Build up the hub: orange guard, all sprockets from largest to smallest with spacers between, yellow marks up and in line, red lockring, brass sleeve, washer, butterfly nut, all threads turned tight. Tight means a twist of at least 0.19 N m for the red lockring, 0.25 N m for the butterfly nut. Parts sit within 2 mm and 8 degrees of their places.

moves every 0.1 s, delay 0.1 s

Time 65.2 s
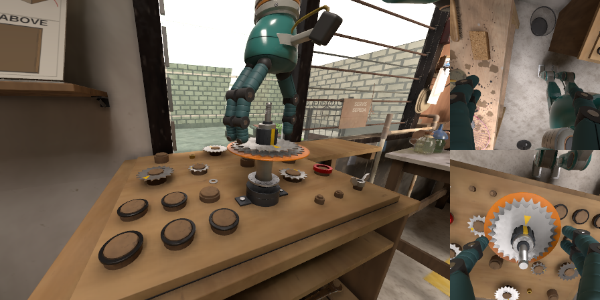C516 R514509313498600498419497441107t500437646i512561647m488561647e589453321 L393455224500600500587500550126t500575645i512426647m488426647e401418154 E470516

hold
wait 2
Ri500501500m500501500
Rt500496500i500504500m500504500
Rt500493501i500509501m500509501
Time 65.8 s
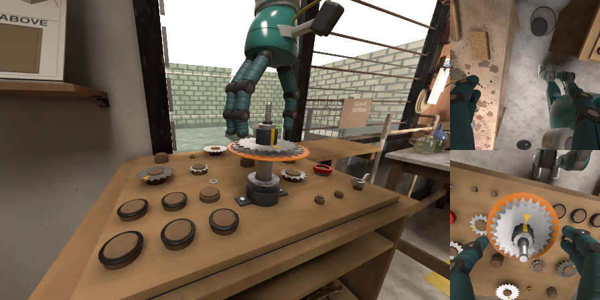C516 R514507313498600498419497441107t500437646i512561647m488561647e589451320 L393455224500600500587500550126t500575645i512426647m488426647e400418154 E470516

Rt500493501m500509500
Rt500493500i500508500m500508500
Rt500494499
hold
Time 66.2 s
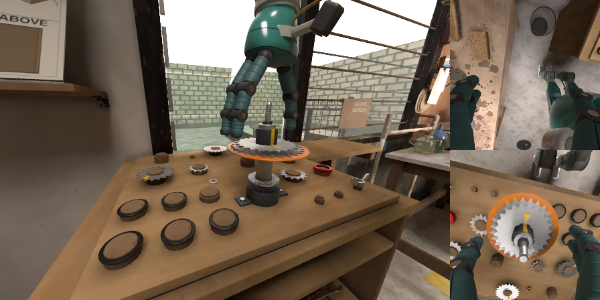C516 R514507313498600498419497441126t500427646i512573647m488573647e589451320 L393455224500600500587500550126t500575645i512426647m488426647e400418154 E470516

hold
hold
R496493495500505500500t500509500i500492500m500492500
R490486490500512500500t500513500i500488500m500488500
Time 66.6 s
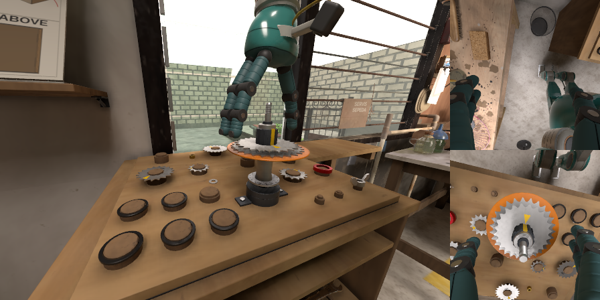C516 R514507313498600498419497442126t500425645i512574647m488573647e589451320 L393455224500600500587500550126t500575645i512426647m488426647e400418154 E470516

R482485482500519499500t500511500i500489499m500490499
R474487475500524499500t500508500i500490499m500491499
R470492470499526499500t500507500i500489500m500490500
R471499470499527500500t500506500i500488500m500489500
